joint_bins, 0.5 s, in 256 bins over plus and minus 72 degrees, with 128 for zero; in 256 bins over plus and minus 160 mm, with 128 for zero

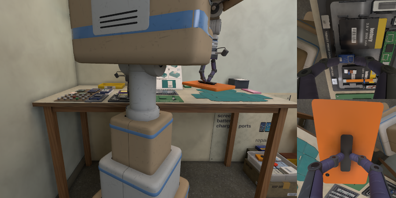R joints 112 19 -116 117 -64 9 36, 333 -166 939, 0 0 -100, -87 50 0, 10, tips 0 -13 144, 0 14 145. L joints 86 32 -118 131 -69 -23 36, 238 235 820, 0 0 -100, 86 51 0, 28, tips 0 23 130, 0 -22 131. Torso joints 523. Base. Camera -453 -287 1029, 84 48 -25, 50 -87 1

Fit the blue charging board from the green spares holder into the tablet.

128 128 128 128 128 128 128 0 128 128 128 128 128 128 127 128 128 127 128 128 127 26 128 128 128 128 128 128 128 128 128 128
